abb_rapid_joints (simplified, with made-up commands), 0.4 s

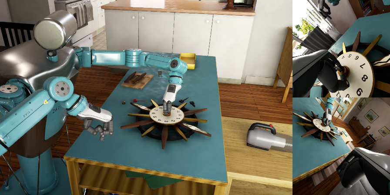R joints 102 76 -49 134 88 -82 33, 499 -264 162, 0 0 -100, 91 42 0, 0, tips 21 44 80, 17 48 125, 6 43 74. L joints 110 27 -79 61 115 -78 -63, 669 117 54, -1 0 -100, 9 100 0, 11, tips 17 -28 106, 18 -65 108, 6 -43 73. Torso joints 50. Base. Camera 772 -872 655, -18 87 -47, 98 21 1
T_ROB_R: MoveAbsJ [102.2,76.1,-49.3,133.6,88.2,-81.7,32.5], v10, fine, tool0;
T_ROB_R: g_MoveTo 0.0;
T_ROB_R: Set_thumb [21.2,44.1,80.4];
T_ROB_R: Set_index [17.2,47.9,124.5];
T_ROB_R: Set_middle [6.2,43.1,73.8];
T_ROB_L: MoveAbsJ [109.8,26.7,-79.4,61.4,115.0,-78.0,-63.0], v10, fine, tool0;
T_ROB_L: g_MoveTo 11.5;
T_ROB_L: Set_thumb [17.3,-27.5,105.7];
T_ROB_L: Set_index [17.5,-64.6,107.6];
T_ROB_L: Set_middle [6.3,-43.4,72.6];
Set_torso [50.1];
Set_base [0.0,0.0,0.0];

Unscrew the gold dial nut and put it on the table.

T_ROB_R: MoveAbsJ [102.2,76.0,-49.3,133.6,88.2,-81.8,32.6], v10, fine, tool0;
T_ROB_R: Set_thumb [21.8,44.7,81.0];
T_ROB_R: Set_index [16.7,48.0,124.7];
T_ROB_R: Set_middle [6.1,43.7,74.4];
T_ROB_L: MoveAbsJ [110.4,34.4,-82.0,77.0,105.9,-64.4,-35.9], v200, fine, tool0;
T_ROB_L: g_MoveTo 0.0;
T_ROB_L: Set_thumb [17.3,-31.3,104.5];
T_ROB_L: Set_index [18.5,-58.4,105.3];
T_ROB_L: Set_middle [6.3,-43.4,68.5];
Set_base [0.0,0.1,0.0];
